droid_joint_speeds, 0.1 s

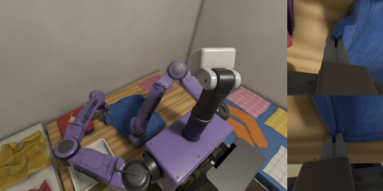R joints 123 -9 63 113 -53 -53 116, 271 110 30, -1 9 -100, 7 -99 -9, 5. L joints 90 40 84 87 -59 -102 83, 562 192 51, 1 1 -100, 8 -100 -1, 4. Torso joints 643. Base. Camera -39 302 865, 54 -42 -73, -60 -80 1

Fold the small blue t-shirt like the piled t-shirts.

[0.04, 0.27, 0.00, 0.27, -0.32, 0.28, 0.05, 0.93, 0.18, -0.17, -0.01, -0.03, 0.18, -0.23, 0.22, 1.00, 0.002, 0.000, 0.000, 0.00]
